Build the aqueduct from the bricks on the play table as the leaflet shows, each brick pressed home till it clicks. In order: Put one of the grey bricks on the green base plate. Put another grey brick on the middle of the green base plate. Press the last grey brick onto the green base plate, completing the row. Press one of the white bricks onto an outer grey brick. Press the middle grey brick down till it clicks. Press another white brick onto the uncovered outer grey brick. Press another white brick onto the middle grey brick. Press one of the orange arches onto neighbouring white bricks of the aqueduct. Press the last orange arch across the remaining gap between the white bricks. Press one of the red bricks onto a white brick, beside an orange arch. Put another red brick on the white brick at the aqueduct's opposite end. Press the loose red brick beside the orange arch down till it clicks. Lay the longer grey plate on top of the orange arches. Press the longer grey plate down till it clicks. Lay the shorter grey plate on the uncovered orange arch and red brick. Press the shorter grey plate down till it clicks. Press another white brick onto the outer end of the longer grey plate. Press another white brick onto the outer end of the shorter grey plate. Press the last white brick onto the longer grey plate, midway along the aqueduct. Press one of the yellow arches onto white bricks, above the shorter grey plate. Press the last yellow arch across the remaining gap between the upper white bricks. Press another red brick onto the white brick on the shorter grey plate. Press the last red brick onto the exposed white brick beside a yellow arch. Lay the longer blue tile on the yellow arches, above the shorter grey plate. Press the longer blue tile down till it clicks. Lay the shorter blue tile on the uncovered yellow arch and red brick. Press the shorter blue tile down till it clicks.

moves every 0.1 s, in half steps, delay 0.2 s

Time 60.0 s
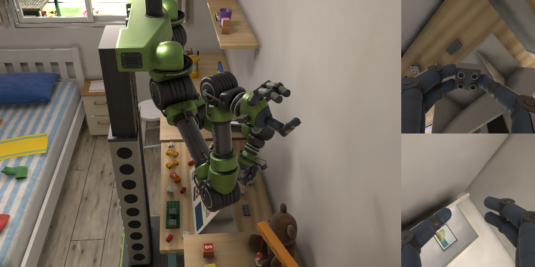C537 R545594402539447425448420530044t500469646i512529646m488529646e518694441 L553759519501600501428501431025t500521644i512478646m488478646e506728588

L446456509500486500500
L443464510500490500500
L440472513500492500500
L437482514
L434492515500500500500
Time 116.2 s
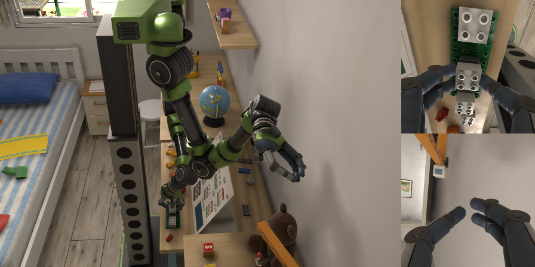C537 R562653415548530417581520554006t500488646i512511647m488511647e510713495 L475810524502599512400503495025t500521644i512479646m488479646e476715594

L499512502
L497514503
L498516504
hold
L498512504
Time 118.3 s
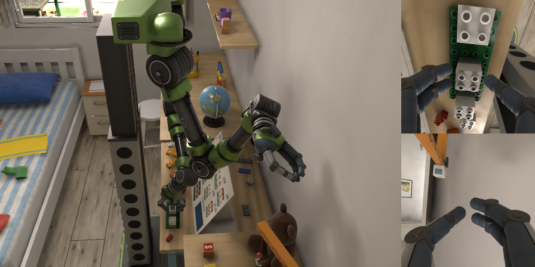C537 R562653416548530417581520554006t500488646i512511647m488511647e510713495 L475812524502599512400502495042t500530645i512471646m488471646e476715592

L498446519498496499500
L500452555497486501500
L498468593496476500500
L500484629494470499500
L499492646494466499500i500500501
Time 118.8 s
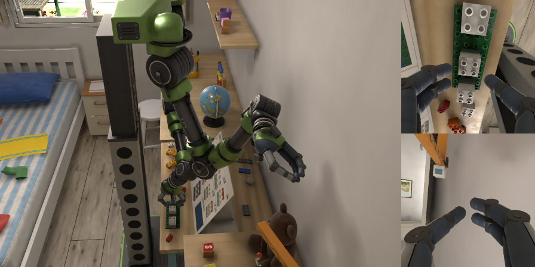C537 R562653415548530417581520554006t500488646i512511647m488511647e510713495 L475804526502599511400502493044t500531646i512470646m488470647e474717600

L498498652491464500500
L498500652491462500500
L498504652492462499500
L497506650493462497500
L498512639493466497500
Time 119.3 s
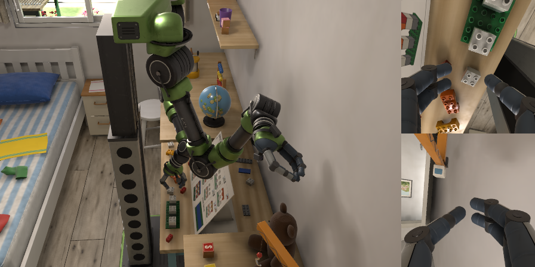C537 R562653416548530417581520554006t500488646i512511647m488511647e510713495 L475802554499600506405501470044t500531646i512470647m488470647e466719633

L498518619493472497500
L498528584495480498500
L497534551496488498500
L498528523499494497500
hold
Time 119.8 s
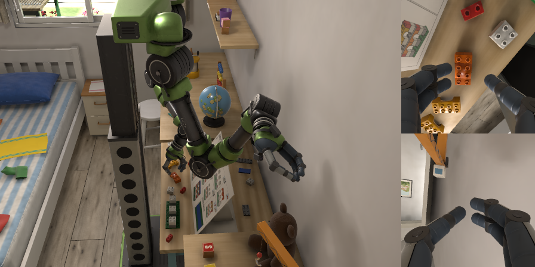C537 R562653416548530417581520554006t500488646i512511647m488511647e510713495 L475804581499600500414500449044t500531646i512470647m488470647e449712655

hold
L497502501
hold
hold
L497518501
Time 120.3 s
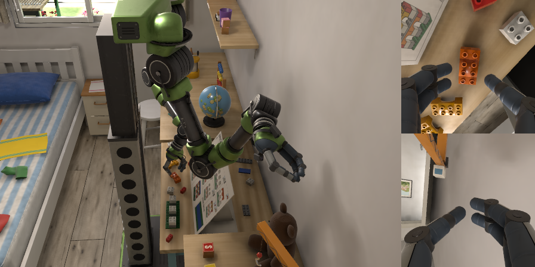C537 R563653416548530417581520554006t500488646i512511647m488511647e510713495 L475808583500600500415500447044t500531646i512470647m488470647e447711656

L497536501500498500500
L497548501
L500546500t500496500i500505500m500505500
L500534500t500489500i500511500m500512500
L499522502t500493498i500506498m500506498
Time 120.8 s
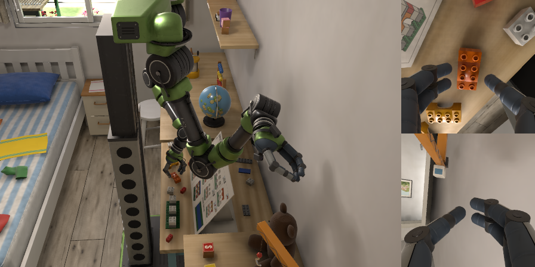C537 R562653416548530417581520554006t500488646i512511647m488511647e510713495 L475812583500600500416500446044t500531646i512470647m488470647e449712654

Lt500498500i500503500m500503500
Lt500497499i500503499m500503499
Lt500487496i500511497m500511497
Lt500477491i500519494m500519494
Lt500473488i500522492m500522492
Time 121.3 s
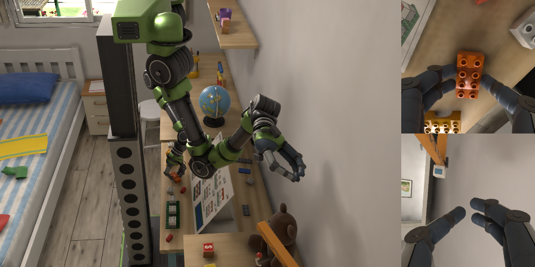C537 R562653416548530417581520554006t500488646i512511647m488511647e510713495 L475817584500600500416500446029t500524645i512478646m488478646e450713652

hold
Lt500475489i500520492m500520492
Lt500476490m500520493
L498496499i500520493
L498490499
L498476499
L498458499
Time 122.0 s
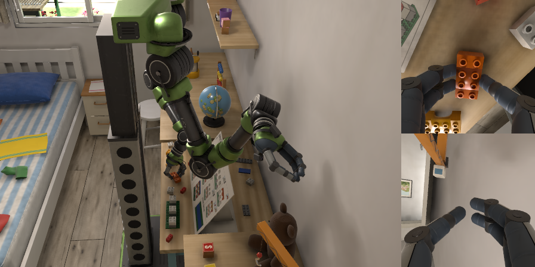C537 R562653416548530417581520554006t500488646i512511647m488511647e510713495 L475817583500600500416500446025t500521644i512479646m488479646e450713652

L497446481500506500500t500477491
L497440448500516500500
L498446411500526500500
L498452385501534498500t500478491
L498460372501538498500
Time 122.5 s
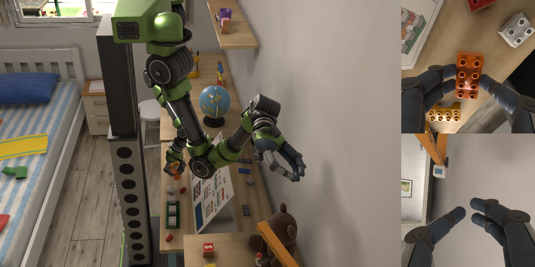C537 R562653416548530417581520554006t500488646i512511647m488511647e510713495 L475809581500600500414500449025t500521644i512479646m488479646e450713654

L495464367501540498500
L494468364500540500500
L494470364500540500500
L496480371500538500500
L496494385501534498500
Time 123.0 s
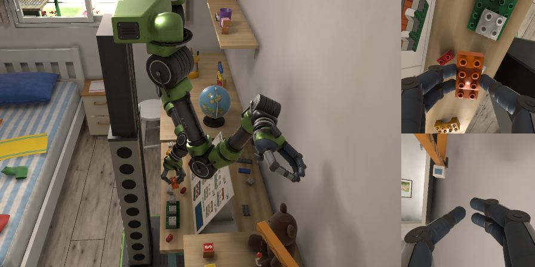C537 R563653416548530417581521554006t500488646i512511647m488511647e510713495 L475801558502600500405502470025t500522644i512479646m488479646e464719638

L497510413501526498500
L497526446498516499500
L497530477498508499500
hold
L497510501
